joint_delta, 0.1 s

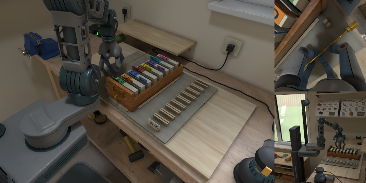R joints 12 -33 -4 131 4 54 -63, 476 46 67, 0 -4 -100, 16 99 -4, 2, tips 0 -15 156, 37 0 157, 0 6 155, -37 0 157. Torso joints 576. Base. Camera -105 -494 604, 63 42 -65, 57 -82 2

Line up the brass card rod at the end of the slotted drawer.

R507508495504471489514498t500510496i501500500m500500500r500500500 B500500500
